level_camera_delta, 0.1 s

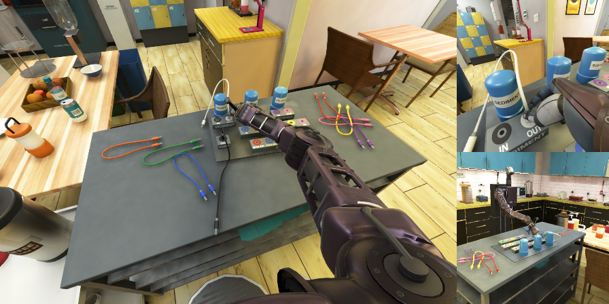R 7 510 657, -59 71 39, 55 -1 84, 0, tips 14 32 104, 15 47 106, 6 38 53, -8 36 47, -18 35 43. Base. Head -20 50. Camera 578, 0 76 65, 100 0 0

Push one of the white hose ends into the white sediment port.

R500501499500500500501t501522489i503476488m500500500r500500500l500500500 B500500500
